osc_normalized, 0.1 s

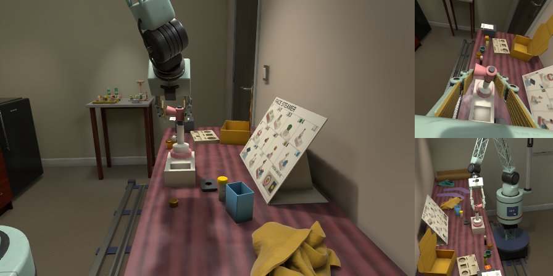R 550 -399 225, 71 -2 -71, -2 -100 0, 64. Base. Camera -388 -441 423, 95 -8 -29, -8 -100 0

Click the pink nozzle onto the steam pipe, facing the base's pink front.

[-0.001, 0.000, -0.014, 0.000, 0.000, 0.000, 0.38, 0.000, 0.000, 0.000]
